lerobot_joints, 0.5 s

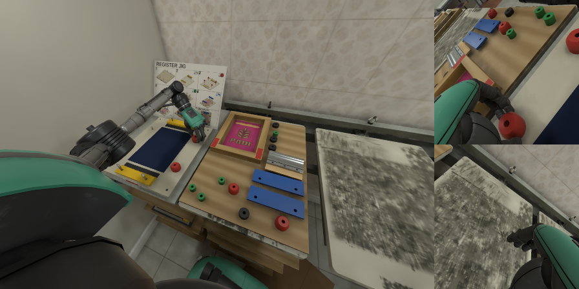R joints 13 42 15 126 43 -94 14, 447 -328 956, 1 -2 -100, 100 -1 1, 96, tips 15 -12 123, 21 106 124, 4 106 125, -13 107 122, -28 104 102. L joints 59 51 -39 55 95 -103 -104, 493 421 837, -1 0 -100, 21 98 -1, 30, tips 15 -24 124, 23 -70 125, 6 -69 125, -10 -43 56, -22 -41 51. Torso joints 229. Base. Head 30 38. Camera 120 71 1285, 60 38 -71, 49 -87 -5
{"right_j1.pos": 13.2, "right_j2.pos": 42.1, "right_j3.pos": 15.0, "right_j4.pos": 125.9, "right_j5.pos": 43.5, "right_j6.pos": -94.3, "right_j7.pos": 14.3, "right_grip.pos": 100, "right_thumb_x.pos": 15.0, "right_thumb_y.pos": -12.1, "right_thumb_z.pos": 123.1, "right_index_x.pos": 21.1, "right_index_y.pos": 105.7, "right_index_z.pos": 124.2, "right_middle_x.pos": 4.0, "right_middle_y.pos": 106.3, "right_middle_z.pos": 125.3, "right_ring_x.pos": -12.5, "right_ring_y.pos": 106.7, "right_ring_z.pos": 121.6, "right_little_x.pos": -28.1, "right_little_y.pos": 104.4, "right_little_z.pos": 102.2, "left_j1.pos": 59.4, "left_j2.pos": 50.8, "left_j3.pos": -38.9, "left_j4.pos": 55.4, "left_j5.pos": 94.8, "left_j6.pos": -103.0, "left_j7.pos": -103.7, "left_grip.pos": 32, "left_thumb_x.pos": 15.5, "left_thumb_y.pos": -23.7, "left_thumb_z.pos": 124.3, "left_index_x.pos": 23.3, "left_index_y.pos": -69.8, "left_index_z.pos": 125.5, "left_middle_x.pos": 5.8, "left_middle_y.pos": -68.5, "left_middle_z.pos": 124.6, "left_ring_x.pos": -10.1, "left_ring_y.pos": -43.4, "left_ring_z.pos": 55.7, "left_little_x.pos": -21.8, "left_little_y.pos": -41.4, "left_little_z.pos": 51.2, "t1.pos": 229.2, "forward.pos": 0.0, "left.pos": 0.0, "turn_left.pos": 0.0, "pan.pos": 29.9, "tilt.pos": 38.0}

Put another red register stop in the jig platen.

{"right_j1.pos": 13.4, "right_j2.pos": 42.1, "right_j3.pos": 14.8, "right_j4.pos": 125.8, "right_j5.pos": 43.5, "right_j6.pos": -94.4, "right_j7.pos": 14.3, "right_grip.pos": 100, "right_thumb_x.pos": 14.9, "right_thumb_y.pos": -12.0, "right_thumb_z.pos": 123.1, "right_index_x.pos": 21.1, "right_index_y.pos": 105.6, "right_index_z.pos": 124.3, "right_middle_x.pos": 3.9, "right_middle_y.pos": 106.3, "right_middle_z.pos": 125.3, "right_ring_x.pos": -12.6, "right_ring_y.pos": 106.7, "right_ring_z.pos": 121.6, "right_little_x.pos": -28.2, "right_little_y.pos": 104.3, "right_little_z.pos": 102.2, "left_j1.pos": 59.3, "left_j2.pos": 50.4, "left_j3.pos": -39.0, "left_j4.pos": 54.7, "left_j5.pos": 94.5, "left_j6.pos": -102.7, "left_j7.pos": -104.2, "left_grip.pos": 16, "left_thumb_x.pos": 16.4, "left_thumb_y.pos": -40.0, "left_thumb_z.pos": 120.4, "left_index_x.pos": 22.4, "left_index_y.pos": -61.5, "left_index_z.pos": 123.6, "left_middle_x.pos": 6.4, "left_middle_y.pos": -61.8, "left_middle_z.pos": 122.8, "left_ring_x.pos": -10.4, "left_ring_y.pos": -42.9, "left_ring_z.pos": 55.8, "left_little_x.pos": -21.1, "left_little_y.pos": -40.6, "left_little_z.pos": 52.0, "t1.pos": 229.1, "forward.pos": 0.1, "left.pos": 0.1, "turn_left.pos": 0.0, "pan.pos": 29.9, "tilt.pos": 38.0}
